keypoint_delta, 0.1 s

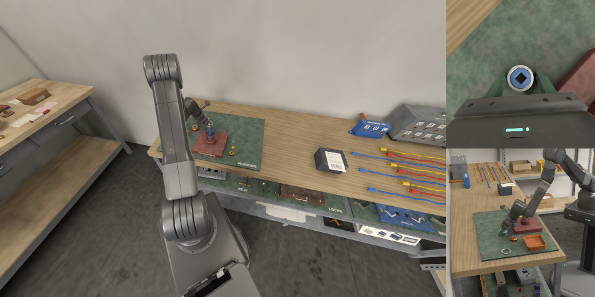R -96 680 769, 41 87 28, 57 0 -82, 65. Base. Camera 708, 0 77 63, 100 0 0

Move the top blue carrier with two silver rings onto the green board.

R496497498 B500500500
